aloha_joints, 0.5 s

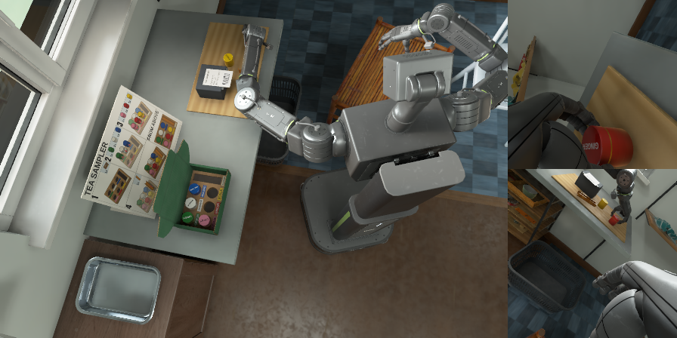R joints 44 60 -38 118 87 -73 -17, 453 -196 945, 0 0 -100, 45 89 0, 81, tips 13 -10 103, 18 89 104, 3 90 105, -11 90 102, -24 88 86. L joints 63 39 -60 64 44 -53 -3, 702 336 865, 14 38 -91, -94 35 0, 39, tips 13 -15 104, 20 -66 105, 5 -66 105, -8 -34 55, -17 -33 50. Torso joints 681. Base. Camera -276 375 2095, 31 4 -95, -19 -98 -10
[1.102, 0.681, -1.051, 1.109, 0.768, -0.929, -0.048, 0.48, 0.013, -0.015, 0.104, 0.020, -0.066, 0.105, 0.005, -0.066, 0.105, -0.008, -0.034, 0.055, -0.017, -0.033, 0.050, 0.765, 1.054, -0.656, 2.067, 1.511, -1.270, -0.299, 1.00, 0.013, -0.010, 0.103, 0.018, 0.089, 0.104, 0.003, 0.090, 0.105, -0.011, 0.090, 0.102, -0.024, 0.088, 0.086, 0.681, 0.000, 0.000, 0.000]

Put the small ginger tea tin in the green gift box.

[1.120, 0.748, -1.033, 1.241, 0.781, -1.004, -0.016, 0.25, 0.014, -0.033, 0.100, 0.019, -0.054, 0.103, 0.005, -0.056, 0.103, -0.008, -0.034, 0.051, -0.018, -0.033, 0.046, 0.765, 1.055, -0.655, 2.069, 1.511, -1.270, -0.298, 1.00, 0.013, -0.010, 0.103, 0.018, 0.089, 0.104, 0.003, 0.090, 0.105, -0.011, 0.090, 0.102, -0.024, 0.088, 0.086, 0.681, 0.000, 0.000, 0.000]
